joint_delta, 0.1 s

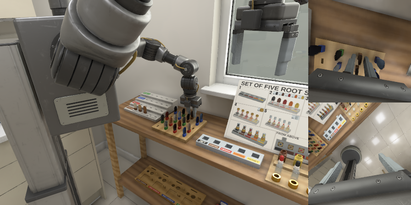R joints -30 140 50 117 -74 40 157, 431 -324 471, 0 0 -100, 0 -100 0, 110. L joints 78 17 -106 69 -66 -14 -10, 607 199 51, 15 8 -99, 46 -89 0, 25. Torso joints 826. Base. Camera 54 -639 584, 33 85 -41, 92 -38 -6

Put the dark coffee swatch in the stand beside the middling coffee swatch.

R501500500501500500501500 L488496495481516498486500
